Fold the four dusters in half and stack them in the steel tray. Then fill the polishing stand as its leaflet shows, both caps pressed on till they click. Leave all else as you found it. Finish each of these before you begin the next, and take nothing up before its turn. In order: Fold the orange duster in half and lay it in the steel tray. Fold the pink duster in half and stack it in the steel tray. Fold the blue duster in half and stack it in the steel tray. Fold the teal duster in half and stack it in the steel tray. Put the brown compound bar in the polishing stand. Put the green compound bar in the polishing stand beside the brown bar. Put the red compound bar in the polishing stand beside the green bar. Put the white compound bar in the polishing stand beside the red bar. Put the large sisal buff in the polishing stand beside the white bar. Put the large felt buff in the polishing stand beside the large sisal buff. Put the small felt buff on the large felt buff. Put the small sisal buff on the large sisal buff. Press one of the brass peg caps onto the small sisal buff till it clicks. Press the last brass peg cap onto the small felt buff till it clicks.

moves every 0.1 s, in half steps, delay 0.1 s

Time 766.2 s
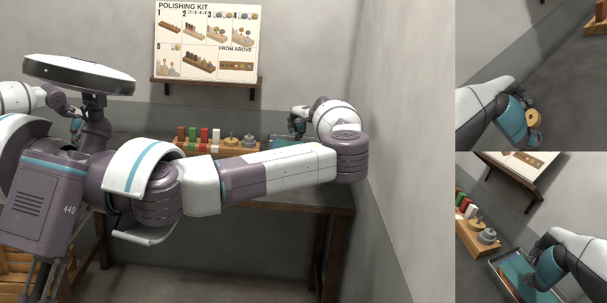C525 R575664651494593537472463588025t521535653i530580655m505581654e580614497 L351688675499600500455500411066t521486653i530399655m506399654e268621563

hold
Lt500497500i500502500m500502500
Lt500493500i500506500m500506500
Lt500490500i500509500m500509500
Lt500489500i500511500m500511500
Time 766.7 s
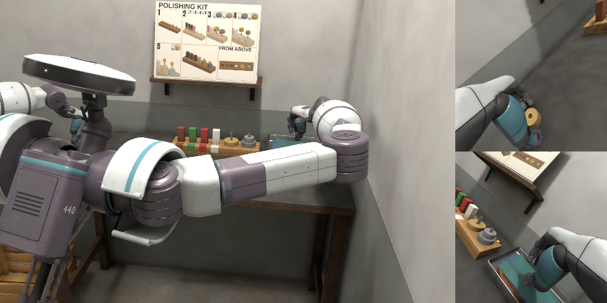C525 R575664651494593537472463588025t521535653i530580655m505581654e580614497 L351688675499600500455500411059t522482653i530402655m506403654e268621563

Lt500490500i500511500m500511500
Lt500491500i500511500m500511500
Lt500491500i500511500m500511500
Lt500499500i500503500m500501500
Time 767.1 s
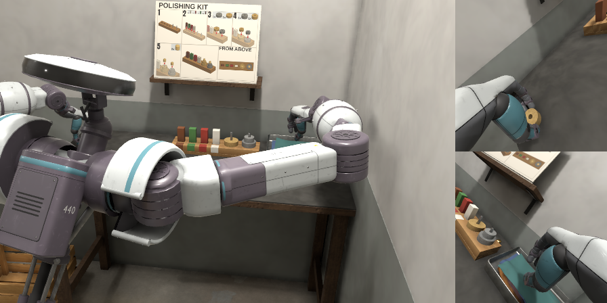C525 R575664651494593537472463588025t521535653i530580655m505581654e580614497 L351688675499600500455500411035t522471653i530415655m506416655e268621563

Lt500498499i500501499
Lt500495498i499502498
Lt500496499
Li500504500m500503500
